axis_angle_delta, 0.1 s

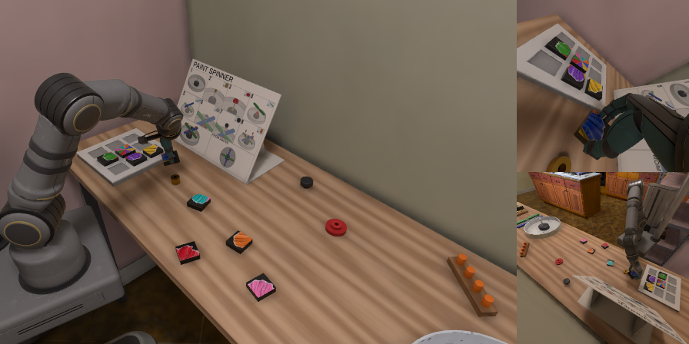R 430 230 906, 6 -4 -100, 21 98 -3, 43, tips 13 11 105, 18 67 106, 4 67 106. Base. Camera 139 -712 1556, 44 67 -60, 85 -53 2

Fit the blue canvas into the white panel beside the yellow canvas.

position: -1.6 7.3 -0.1; rotation: -0.05 0.01 1.00 11.5; gripper: 2.9; thumb: 0.1 1.6 -0.2; index: 0.0 -1.0 -0.1; middle: 0.0 -0.6 -0.1
